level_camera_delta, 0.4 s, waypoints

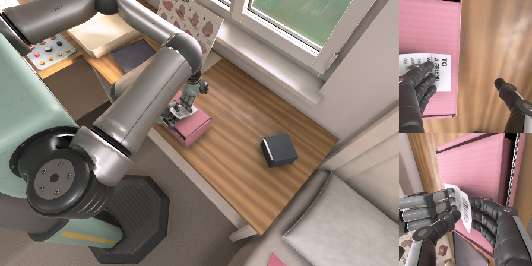R -84 802 545, 48 74 47, -53 67 -52, 16, tips 0 -17 145, 23 15 146, 0 17 147, -23 15 146. L 10 814 633, 9 99 9, 71 -13 69, 99, tips 0 59 145, 23 -59 147, 0 -58 146, -23 -58 147. Base. Camera 1696, 3 87 49, 100 -3 0

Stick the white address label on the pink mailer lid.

R475500476499500500498t500500500i500500500m500498500r500500500 L500503501501500499501t500500500i500504501m500500500r500501500 B500500500
